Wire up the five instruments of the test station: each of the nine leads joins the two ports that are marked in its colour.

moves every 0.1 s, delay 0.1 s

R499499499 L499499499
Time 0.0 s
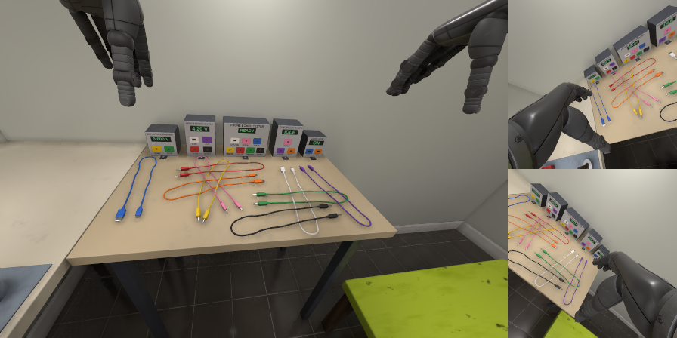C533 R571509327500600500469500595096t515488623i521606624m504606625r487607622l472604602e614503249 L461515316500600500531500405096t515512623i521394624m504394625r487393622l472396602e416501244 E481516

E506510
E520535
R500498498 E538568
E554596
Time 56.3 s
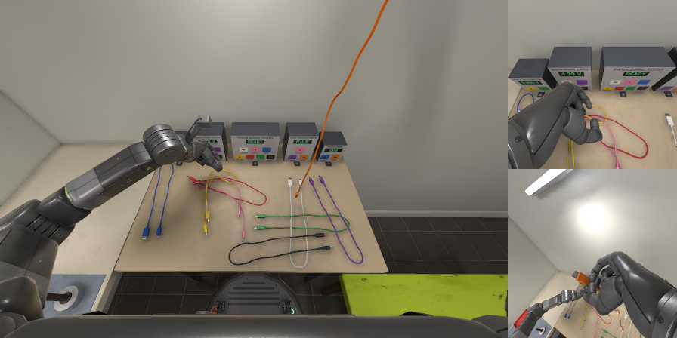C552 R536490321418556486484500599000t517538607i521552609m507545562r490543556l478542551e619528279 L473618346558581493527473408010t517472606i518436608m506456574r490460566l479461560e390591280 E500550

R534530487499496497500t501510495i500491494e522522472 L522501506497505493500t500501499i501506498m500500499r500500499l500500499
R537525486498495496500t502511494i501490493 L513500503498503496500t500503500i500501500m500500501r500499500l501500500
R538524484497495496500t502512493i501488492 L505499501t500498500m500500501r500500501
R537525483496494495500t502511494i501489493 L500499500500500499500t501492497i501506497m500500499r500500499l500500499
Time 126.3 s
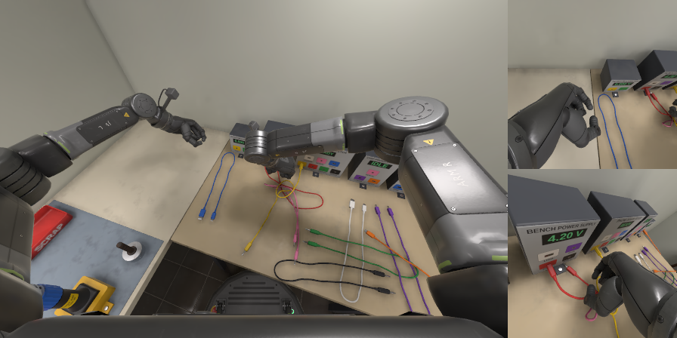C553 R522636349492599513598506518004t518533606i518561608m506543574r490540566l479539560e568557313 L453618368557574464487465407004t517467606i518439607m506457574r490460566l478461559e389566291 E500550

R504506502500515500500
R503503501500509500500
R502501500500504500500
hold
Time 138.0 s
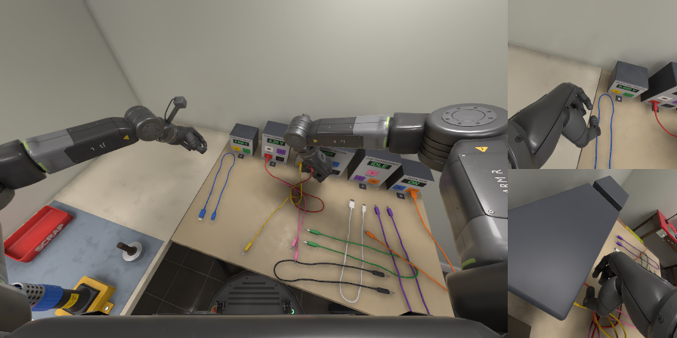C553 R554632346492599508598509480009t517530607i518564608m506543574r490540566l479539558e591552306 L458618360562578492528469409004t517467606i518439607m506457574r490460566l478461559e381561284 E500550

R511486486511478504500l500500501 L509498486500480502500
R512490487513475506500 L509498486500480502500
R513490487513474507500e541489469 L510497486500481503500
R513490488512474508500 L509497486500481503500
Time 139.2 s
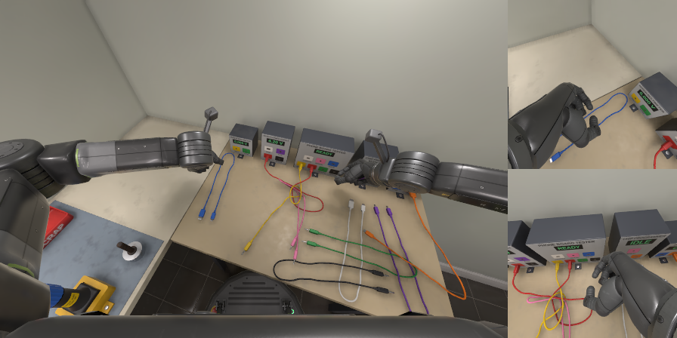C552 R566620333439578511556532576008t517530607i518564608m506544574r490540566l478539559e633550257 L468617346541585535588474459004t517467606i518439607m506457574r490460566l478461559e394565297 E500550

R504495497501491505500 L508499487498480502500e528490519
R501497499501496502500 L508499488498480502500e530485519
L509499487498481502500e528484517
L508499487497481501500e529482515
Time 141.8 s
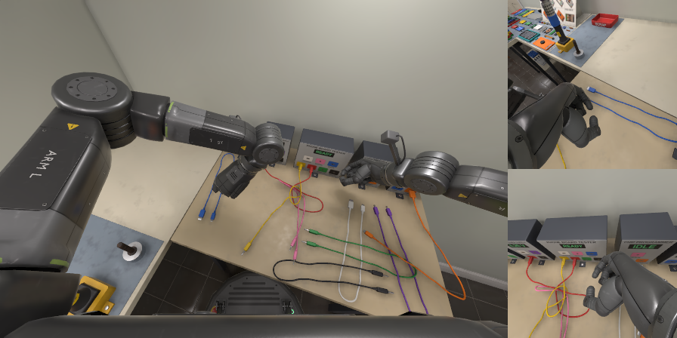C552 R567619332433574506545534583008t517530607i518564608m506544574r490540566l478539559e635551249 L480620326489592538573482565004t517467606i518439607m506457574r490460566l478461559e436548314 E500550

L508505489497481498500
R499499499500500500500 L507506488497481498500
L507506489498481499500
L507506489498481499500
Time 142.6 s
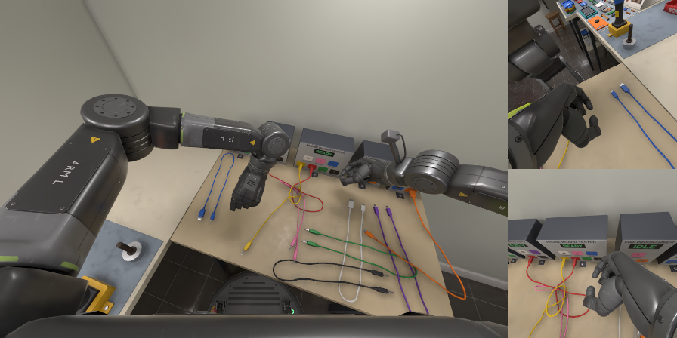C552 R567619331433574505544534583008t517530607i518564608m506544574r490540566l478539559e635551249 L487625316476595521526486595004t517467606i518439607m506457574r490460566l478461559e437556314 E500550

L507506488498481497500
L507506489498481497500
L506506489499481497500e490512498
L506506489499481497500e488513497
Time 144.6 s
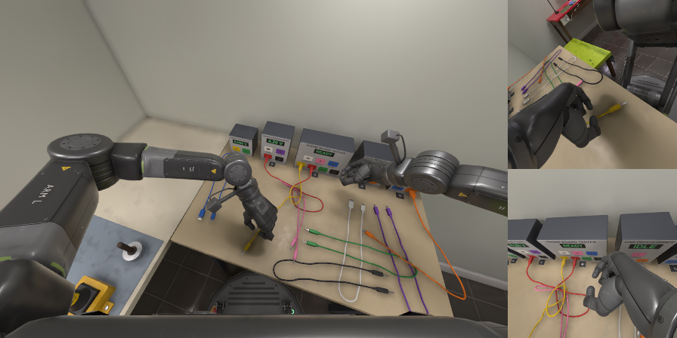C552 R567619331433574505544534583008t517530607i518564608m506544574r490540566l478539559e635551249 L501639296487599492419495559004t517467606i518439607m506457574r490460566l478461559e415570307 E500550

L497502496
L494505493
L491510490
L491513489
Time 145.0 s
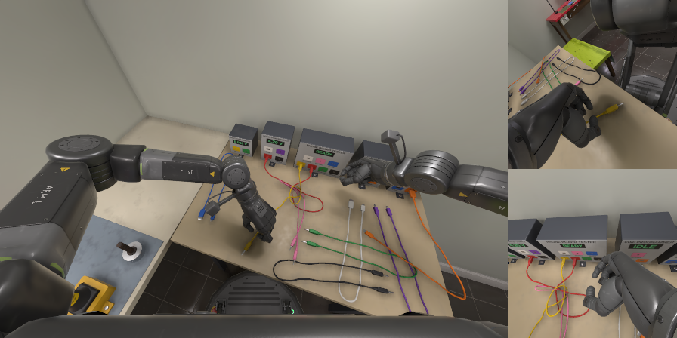C552 R567619331433574505544534583008t517530607i518564608m506544574r490540566l478539559e635551249 L500640294487599492419495559004t517467606i518439607m506457574r490460566l478461559e414571307 E500550

L493514492
L496513496
L498510499
L500506499
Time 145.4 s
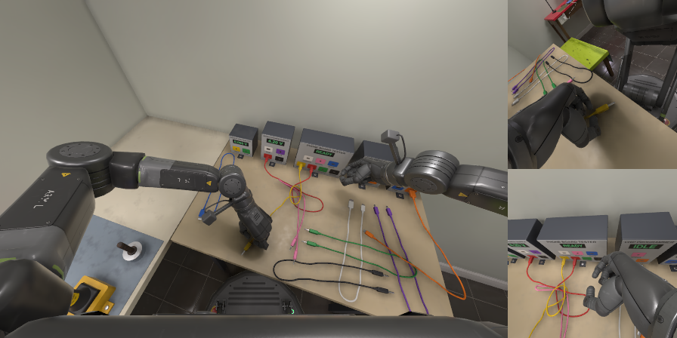C552 R567619331433574505544534583008t517530607i518564608m506544574r490540566l478539559e635551249 L497646291487599492419495559004t517467606i518439607m506457574r490460566l478461559e413574305 E500550

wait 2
L499499500
hold
Le501496502
Le504486506
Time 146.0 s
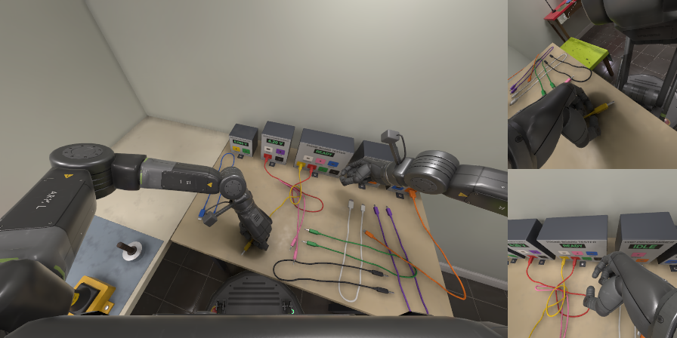C552 R567619331433574505544534583008t517530607i518564608m506544574r490540566l478539559e635551249 L498647291487599492419495559004t517467606i518439607m506457574r490460566l478461559e413574305 E500550

Le508476510
Le511471511
Le513471510
Le515471509
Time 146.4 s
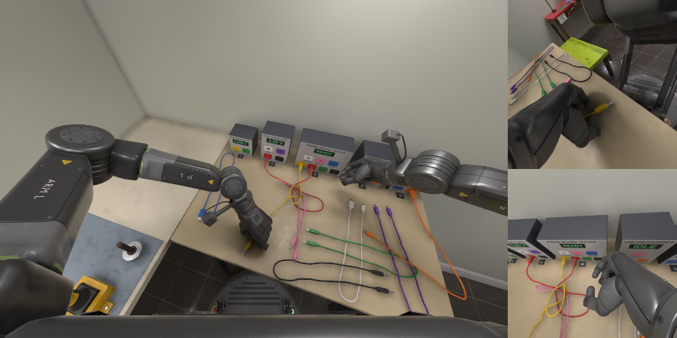C552 R567618331433574505544534583008t517530607i518564608m506544574r490540566l478539559e635551249 L498647291487599492419495559004t517467606i518439607m506457574r490460566l478461559e416566308 E500550

Le512479506
hold
hold
hold
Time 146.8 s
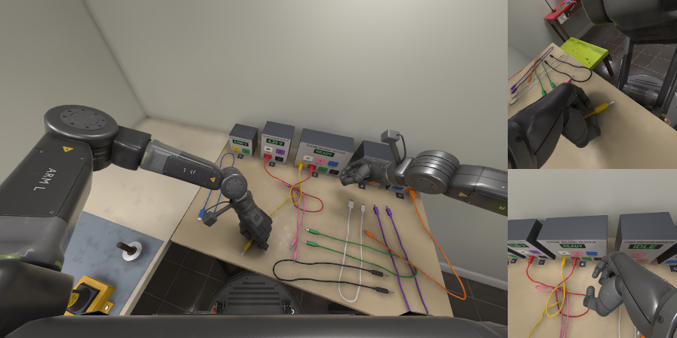C552 R567619331433574505544534583008t517530607i518564608m506544574r490540566l478539559e635551249 L497647291487599492419495559004t517467606i518439607m506457574r490460566l478461559e420558311 E500550

L499499499500501499500t500496500i500503501
L499499499t500495500i500504501
Li500505500
Li501506500
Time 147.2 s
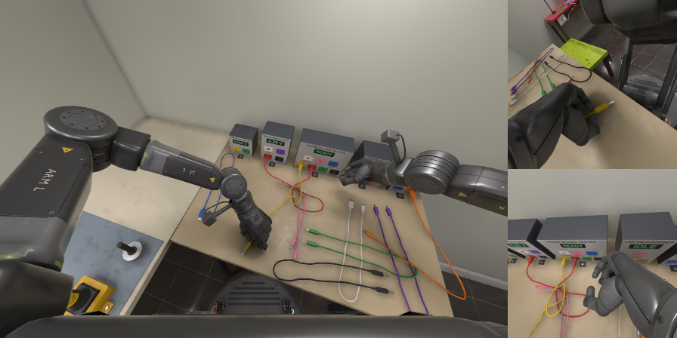C552 R567619331433574505544534583008t517530607i518564608m506544574r490540566l478539559e635551249 L497647291488599492420495560000t518463607i518442608m506457574r490460566l478461559e420559311 E500550

Li501506500
Lt500499500i501505499
L499497500t500500499i500503498
L499493500t501493496i502509495m500500497r500500498l501500498
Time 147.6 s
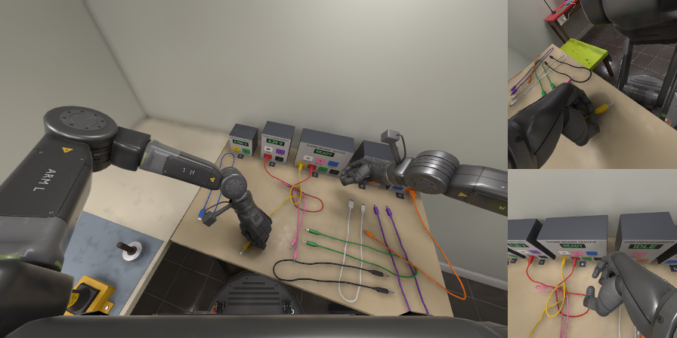C552 R567619331433574505544534583008t517530607i518564608m506544574r490540566l478539559e635551249 L497647291488599492420495560000t517463607i519447608m506457574r490460566l478461559e420558311 E500550

L499487499t501495497i501506497r500500497
L499483499m500500497r500500497l501500497
L499484500m500500497r500500497
L499488499t501495498i501505497r500499498l500499498
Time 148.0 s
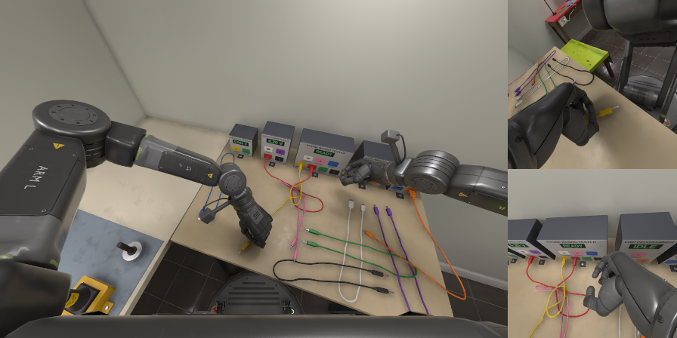C552 R567619331433574505544534583008t517530607i518564608m506544574r490540566l478539559e635551249 L497641291488599492420495560000t518461605i520450607m506457570r490460563l479461556e418555311 E500550

Lt501494498i501506497m500500498r500499498
L499498500t501493497i501506496m500499498r500499498l500499499
L499499500t501493496i500507496
Lt501492496m500500498r500499498l500500499
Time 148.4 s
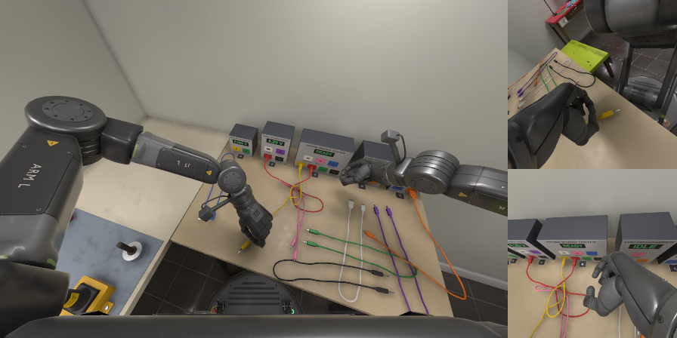C552 R567619331433574505544534583008t517530607i518564608m506544574r490540566l478539559e635551249 L497640291488599492420495560000t518460606i521450607m506456568r490459561l479460555e418554311 E500550

Li500507495m500500499l500500499
Lt501495497i500504496m500500501r500500501l500500501
Lt500501499i499497499m500500505r500500503l501501503
Lt500506500i499491500m500501507r500500504l501502503
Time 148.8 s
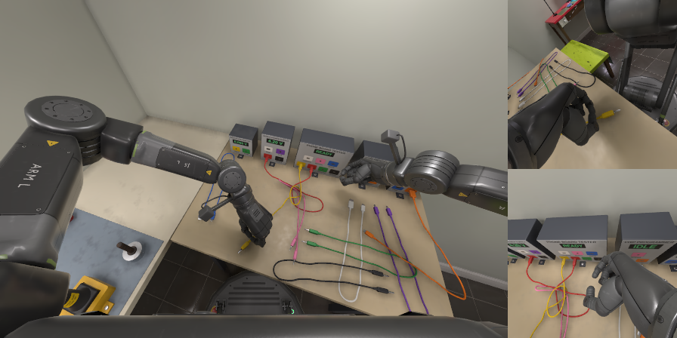C552 R567619331433574505544534583008t517530607i518564608m506544574r490540566l478539559e635551249 L497640291488599492420495560000t517460605i519449607m506456569r490459561l479460556e418554311 E500550

Lt500506501i499491501r499499503l501501503
L498501500500502500500m500500502r500500502l500500502
L497503500500504500500m500500501r500500502
L497506500500506500500l500500501
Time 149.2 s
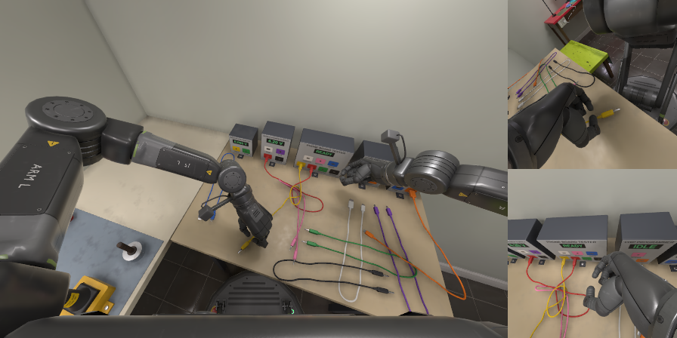C552 R567619331433574505544534583008t517530607i518564608m506544574r490540566l478539559e635551249 L497640291488599492422495562002t517466606i518440608m506457574r490459565l479461559e418554311 E500550

L497509500500508500500r500501501l500500501
L498512500501506500500r500501501
L498514499501503500500
L499511499
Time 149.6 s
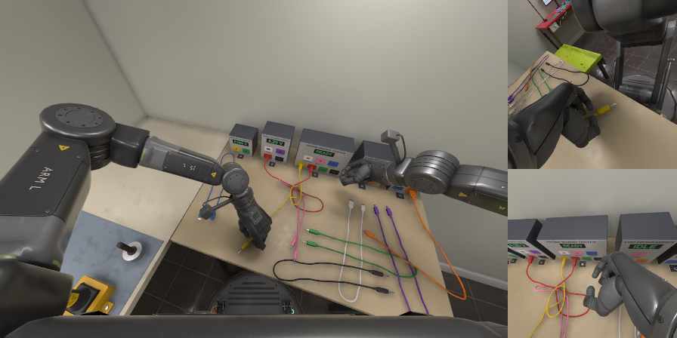C552 R567619331433574505544534583008t517530607i518564608m506544574r490540566l478539559e635551249 L496645292487599494427495568002t517466606i518440608m506457574r490460566l479461559e420557311 E500550

L499507500
hold
hold
L499499499
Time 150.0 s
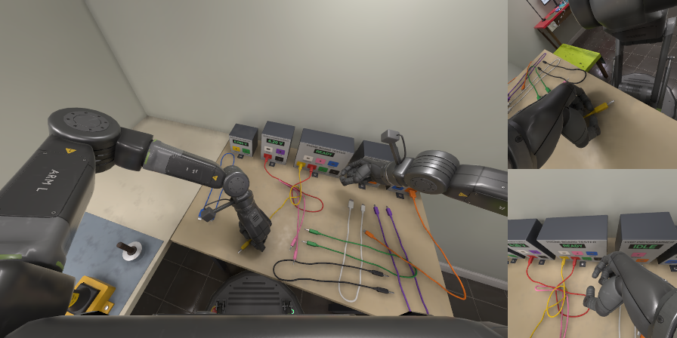C552 R567619331433574505544534583008t517530607i518564608m506544574r490540566l478539559e635551249 L496647292487599494427495568003t517466606i518440608m506457574r490460566l479461560e421559311 E500550

hold
Lt500498500i500502500
Lt500495500i500504500
Li500504500
Li500504500
Li500504500
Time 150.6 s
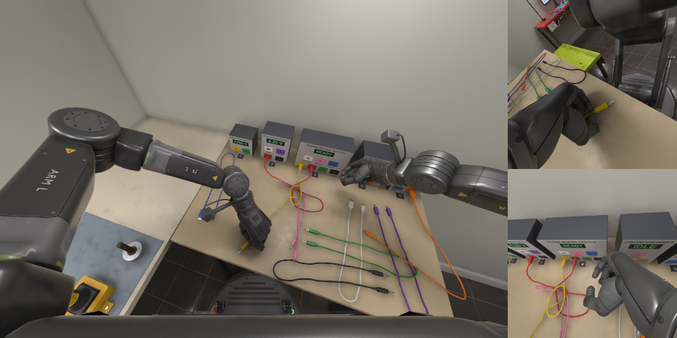C552 R567619331433574505544534583008t517530607i518564608m506544574r490540566l478539559e635551249 L496647292487599494427495568000t517462606i519444608m506457574r490460566l479461560e420559311 E500550

Lt500501500i500501500
Lt501497497i501506497m500500499r500500499l500500499
Lt501491495i502511494m500500497r500500497l501500497
Lt502487492i503514491m500500497
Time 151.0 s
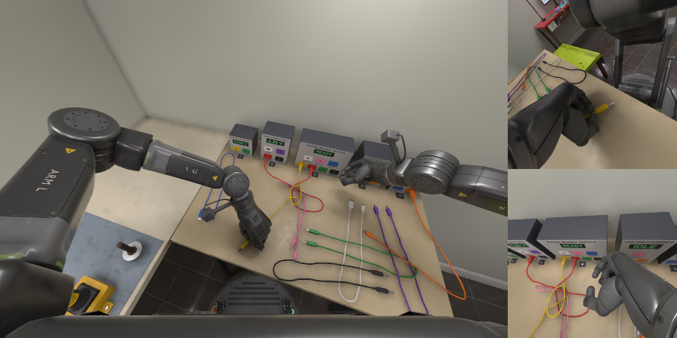C552 R567619331433574505544534583008t517530607i518564608m506544574r490540566l478539559e635551249 L496647292487599494427495568000t518462606i520447608m506457573r490460565l479461558e420559311 E500550

Lm500500497r500500497l501499497
Lt502486492i501512492m500500497r500500497l501500497
Lt502488494i502511494m500500497r500500497l500500498
Lt501492496i501507496m500500497r500500497l500500498
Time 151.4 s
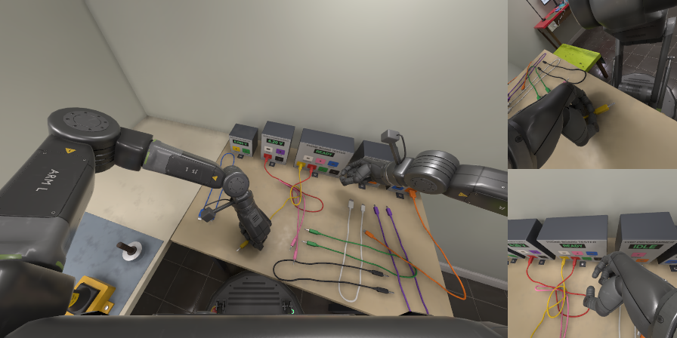C552 R567619331433574505544534583008t517530607i518564608m506544574r490540566l478539559e635551249 L496647292487599494427495568000t517462606i519448607m506457569r490460561l479461555e420559311 E500550

L499497499t501494497i501506497m500500497r500500497l500500498
L499493499t501493497m500500497l500499498
L499487500m500500497r500499498l500499498
L499484500
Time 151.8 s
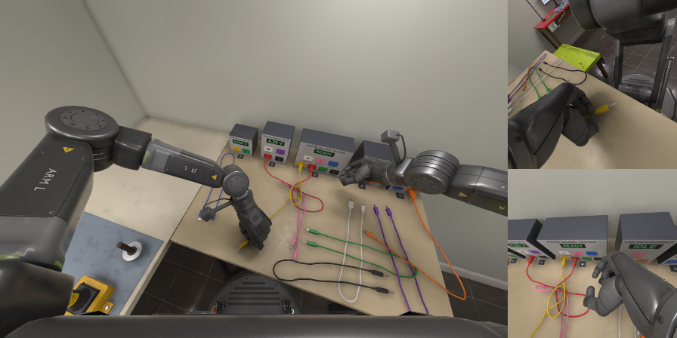C552 R567619331433574505544534583008t517530607i518564608m506544574r490540566l478539559e635551249 L496645292487599494427495568000t517462607i519448608m507457565r491460558l479460552e420558311 E500550

L499484500m500499498l500499499
L500488499r499499499
L500493499
hold
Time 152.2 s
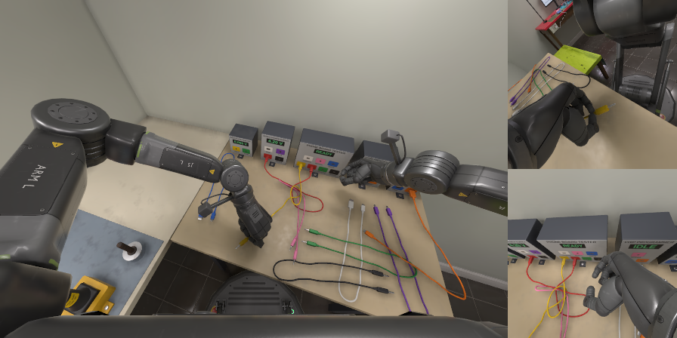C552 R567619331433574505544534583008t517530607i518564608m506544574r490540566l478539559e635551249 L496640292487599494427495568000t517462607i519448608m507456563r490459557l478459551e419555311 E500550

Lm500499499r500498499l500499500
L499499500
L499499500500501500500
L498497502500503500500
L497495504500506499500
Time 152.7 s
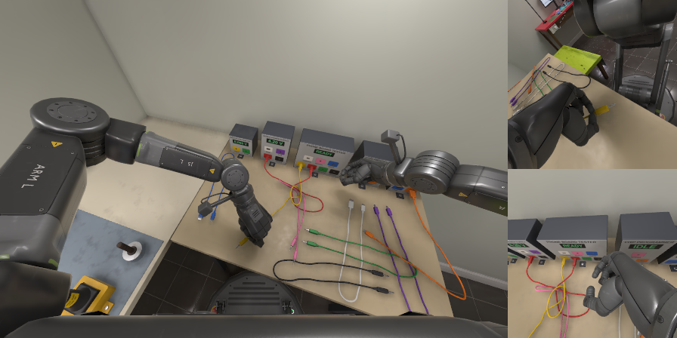C552 R567619331433574505544534583008t517530607i518564608m506544574r490540566l478539559e635551249 L496640292487599494428495569000t517462607i519447608m507455562r490457556l478458551e419555311 E500550

L496492508500511499500
L494490512500515500500
L493487514501518500500
L493487515501519499500
